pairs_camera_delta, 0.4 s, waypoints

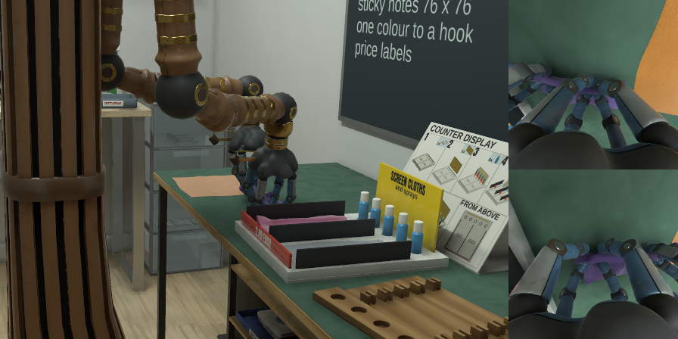R 35 100 1894, -11 90 41, 43 -33 84, 30, tips 0 -24 179, 25 0 179, 0 26 179, -25 0 179. L -9 55 2007, 2 100 6, -91 -1 41, 1, tips 0 9 181, 12 2 181, 0 -12 182, -12 -5 183. Base. Camera 548, 4 -97 -23

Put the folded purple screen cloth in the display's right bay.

R: position x=+2 y=+2 z=-3 grip=-15 thumb thumb_x=+0 thumb_y=+8 thumb_z=+0 index index_x=-8 index_y=+0 index_z=+0 middle middle_x=+0 middle_y=-8 middle_z=+0 ring ring_x=+10 ring_y=+0 ring_z=+0 | L: position x=+0 y=+0 z=+0 grip=-1 thumb thumb_x=+0 thumb_y=-25 thumb_z=-17 index index_x=-35 index_y=-2 index_z=-26 middle middle_x=+1 middle_y=+36 middle_z=-27 ring ring_x=+38 ring_y=+5 ring_z=-26 | base forward=+0 left=+0 turn_left=+0.0
